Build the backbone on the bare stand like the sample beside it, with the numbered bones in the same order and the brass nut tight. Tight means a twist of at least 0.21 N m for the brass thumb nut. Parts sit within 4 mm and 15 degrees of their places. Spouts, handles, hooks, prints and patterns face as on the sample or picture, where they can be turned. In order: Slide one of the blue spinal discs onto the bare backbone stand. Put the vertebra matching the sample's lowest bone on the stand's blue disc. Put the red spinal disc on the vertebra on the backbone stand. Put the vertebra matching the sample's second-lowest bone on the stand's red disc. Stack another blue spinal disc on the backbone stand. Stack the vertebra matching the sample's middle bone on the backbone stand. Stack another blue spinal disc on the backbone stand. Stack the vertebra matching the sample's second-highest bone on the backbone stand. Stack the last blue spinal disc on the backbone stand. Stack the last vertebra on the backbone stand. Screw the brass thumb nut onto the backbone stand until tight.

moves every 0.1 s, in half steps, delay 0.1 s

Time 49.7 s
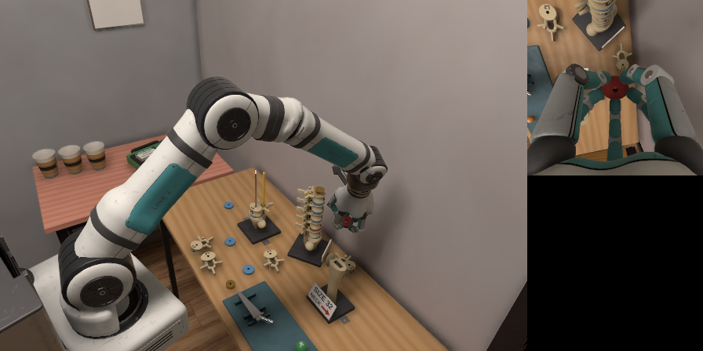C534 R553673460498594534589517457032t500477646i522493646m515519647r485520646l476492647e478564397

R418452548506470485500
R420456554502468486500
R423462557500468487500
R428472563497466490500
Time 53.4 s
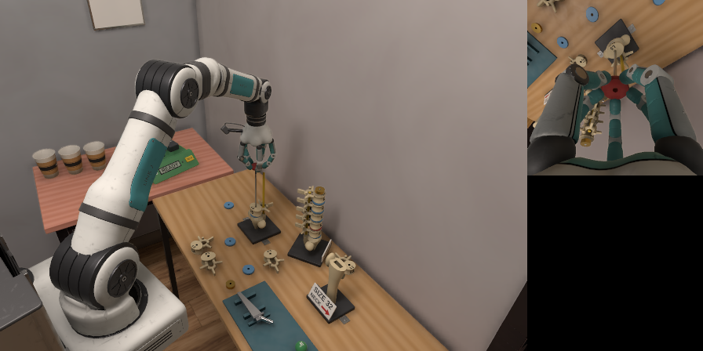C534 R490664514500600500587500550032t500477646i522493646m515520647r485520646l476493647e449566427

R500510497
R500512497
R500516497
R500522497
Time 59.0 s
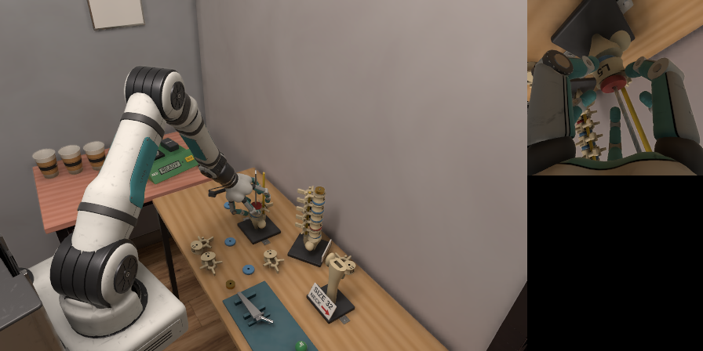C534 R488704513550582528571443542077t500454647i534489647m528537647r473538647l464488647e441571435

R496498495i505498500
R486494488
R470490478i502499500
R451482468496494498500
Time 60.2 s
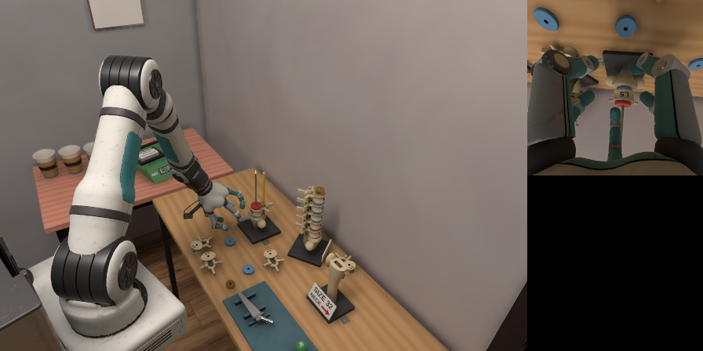C534 R468704496547587516525469592078t500453647i539487647m528538647r473538646l462488647e431564431

R471518461457448504500
R473516463459450510500
R473516463461452516500
R475516466465454520500
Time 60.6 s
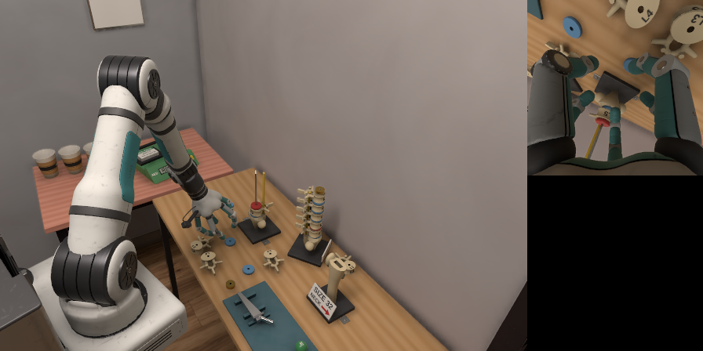C534 R461709488539592505489500599078t500453647i539487647m528538647r473538646l462488647e430564431

R477516465469456525500
R478516466473460530500
R481518467475462533500
R481520467480462536500
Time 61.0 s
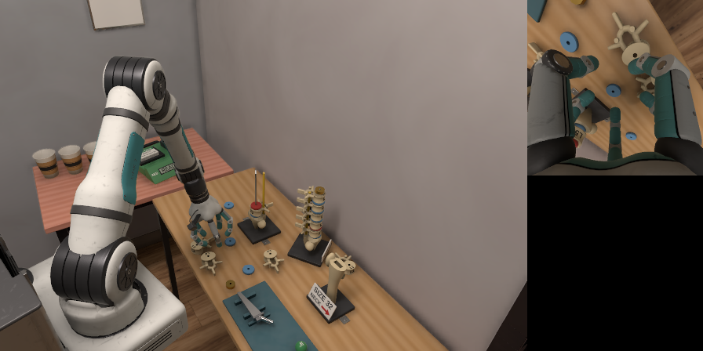C534 R456713481521598493458515589078t500453647i539487647m528538647r473538646l462488647e433565431

R482522471486464537500
R487530480493476526500
R493534488496488514500
R498524491
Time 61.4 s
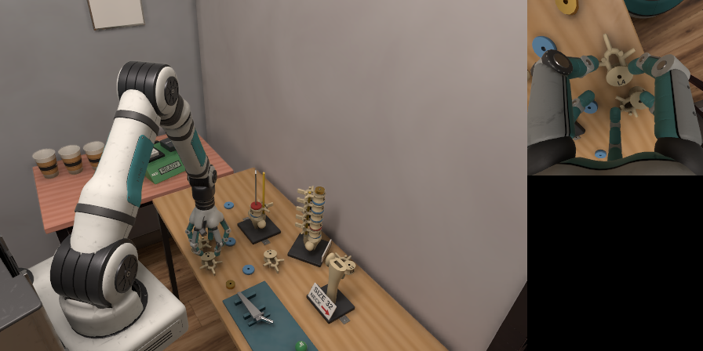C534 R452719476502599487437512577078t500453647i539487647m528538647r473538646l462488647e438568433

hold
R500498497
hold
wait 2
Rt500475500i516495501m498497499r505493502l497499499
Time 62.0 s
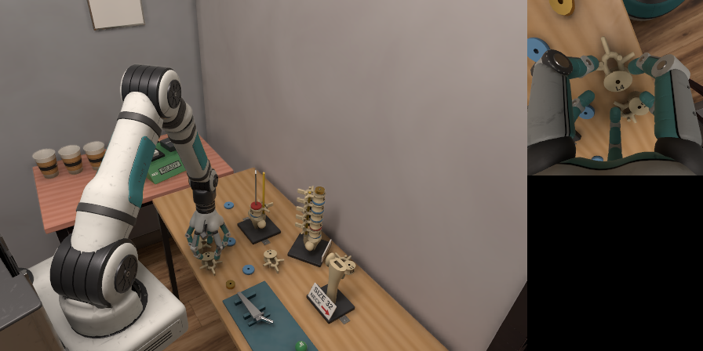C534 R452721475501599486436511576078t500453647i539487647m528538647r473538646l462488647e439570435

Rt500478501i518494502
Rt500469497i518494501m498497500r511485495l498499500
Rt500477495i519494499r511485494
Rt500480496i519494498r510485494
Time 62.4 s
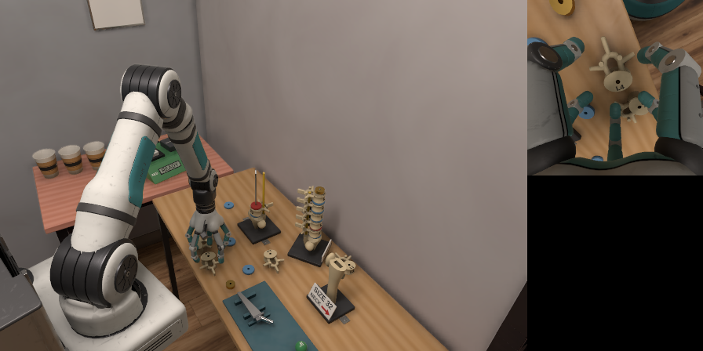C534 R452721475501599486436511576086t500425646i556482648m526535647r480527646l459487646e439570435

Rt500487497i519494497r510486492
Rt500491499i519494496r509487492
Rt500491498i518494494r509487490
Rt500492498i515495495r509488490
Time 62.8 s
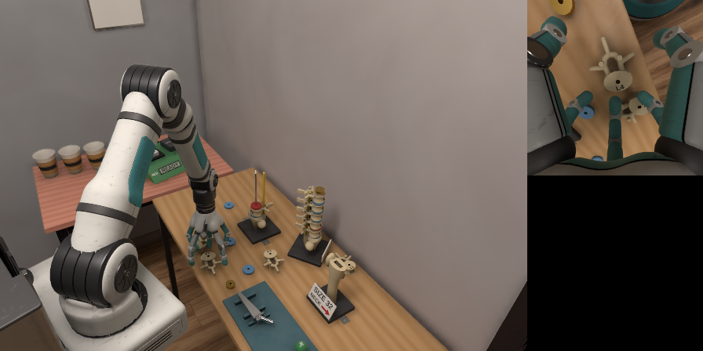C534 R452721475501599486436511576083t500406642i582473644m525535647r493509635l459487647e439570435

Rt500491497i512496496r508489489
Rt500491496i508497497r508490488
Rt500491496i507498498r507490487
R500500497t500491496i506498498r506491487
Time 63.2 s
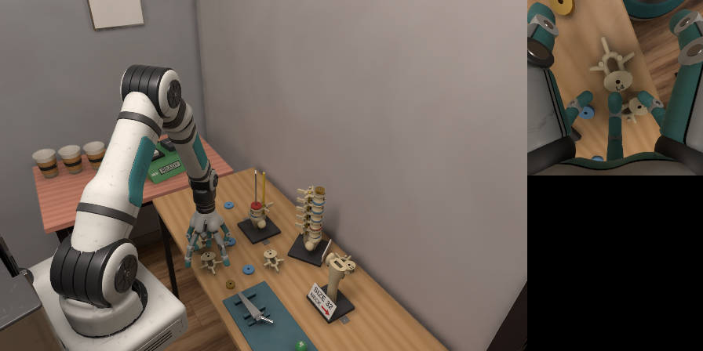C534 R452721475501599486436512576086t500394638i594469640m525535647r503496622l459487647e439570435

R498506494t500493496i506498498r506492486
R494514492i506498497r505493486
R494522492t500500499i505499497r505494485
R497526493t500500499r504495485
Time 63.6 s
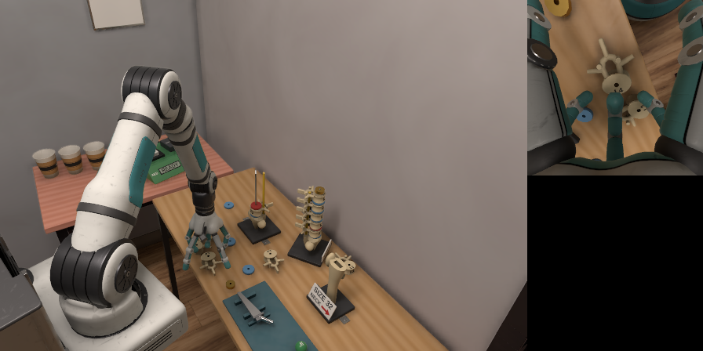C534 R451723474501599486436512576097t500388634i601467637m525535647r508488607l459487647e439571435

R498524494501502502500r503496488
R499520496
R500516497t500499500
R500512497
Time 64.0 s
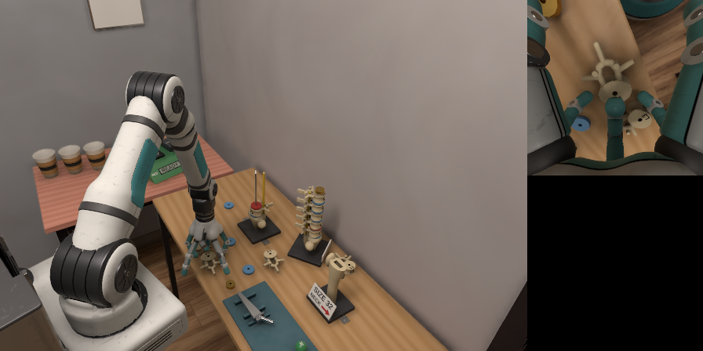C534 R451729474500599486437511577101t500388634i603467636m525535647r512484594l459487647e440575438

R500506497
hold
hold
hold
Rm495494502l508503502
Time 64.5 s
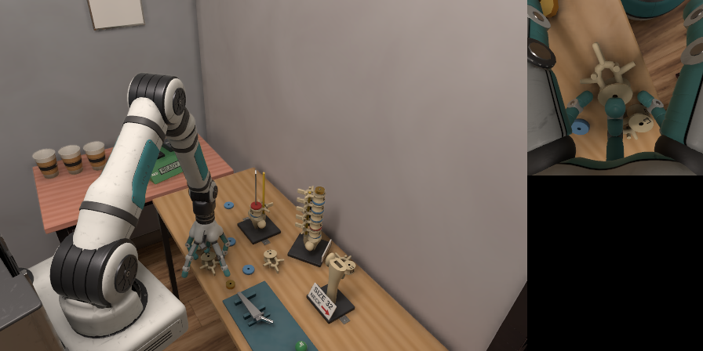C534 R451730474500599486437511577102t500387634i603467636m525535647r512483594l459487647e440576439

R499498498
Rm495494502l508503502
Rm495493502l508502502
R500498497m495493501l508502501
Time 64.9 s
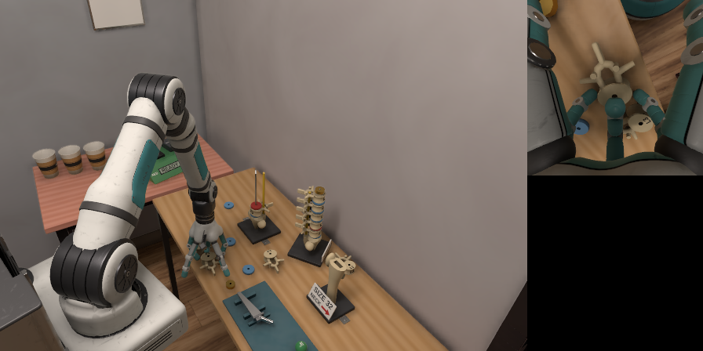C534 R451730474500599486437511577097t500387634i603467636m521529649r512483593l467489649e440576439

Rm495493501l508502501
Rm495493501l508503501
Rm495493501l508503501
Rm494494500l507505500
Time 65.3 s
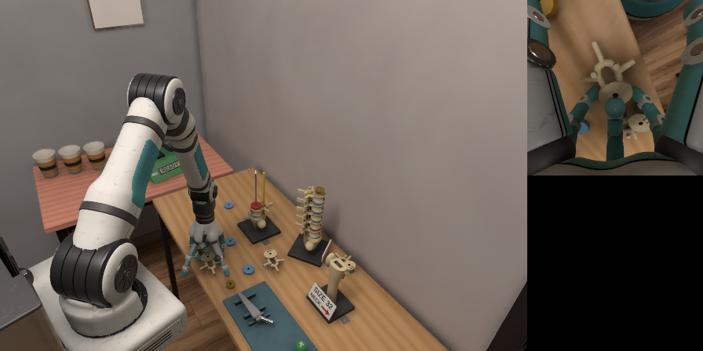C534 R451730474500599486437511577093t500387634i603467636m518524652r512483593l472490652e440576439

Rm493495500l507506500
Rm490493498l509508498
hold
R500500497l510507497
R500492497
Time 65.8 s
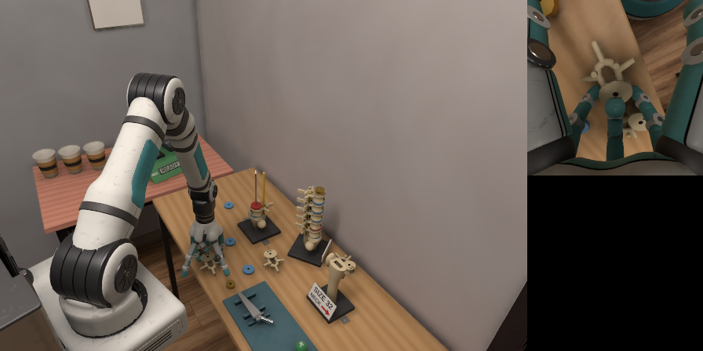C534 R451730474500599486437511577093t500387634i603467636m518523654r512483593l473490654e440576439

R500476497499498498500
R502448506493490495500
R503424516490482490500
R505416532482468484500
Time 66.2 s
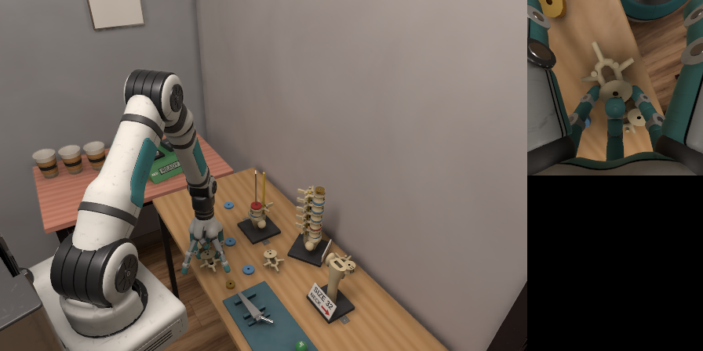C534 R451724474502599484435513574093t500387634i603467636m518524654r512483593l472491655e439573437

R507418543475456479500
R509420552476448476500
R509420552480446478500
R509418552485446481500
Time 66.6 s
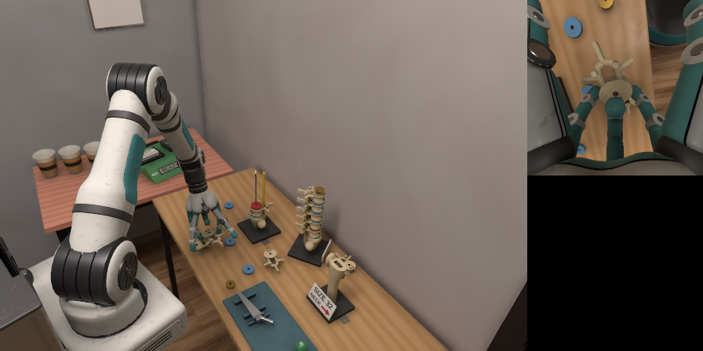C534 R453707483522594473419533549093t500387634i603467636m518524654r512483593l472491655e431569435

R511418552487446484500
R513418554488446489500
R512420557491446492500
R516422559493446498500
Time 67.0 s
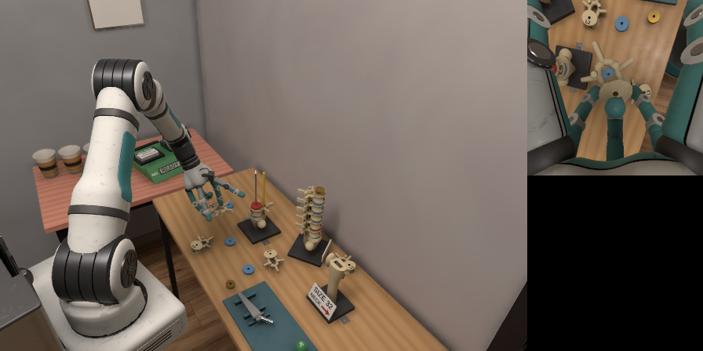C534 R456689495543587477412546510093t500387634i603467636m518524654r512483593l472491655e425566433

R522426559493446503500
R534432565492446509500
R541442567493446516500
R550448565492448522500
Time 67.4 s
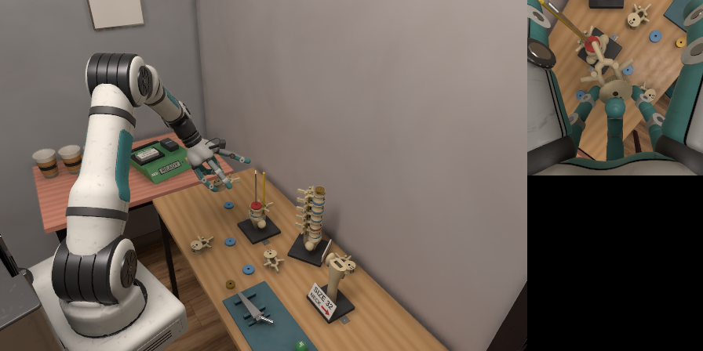C534 R461674509548587491415543471093t500387634i603467636m518524654r512483593l472491655e426563430

R555452561493450526500
R563458552495452532500
R565464540496456534500
R561470515499468527500
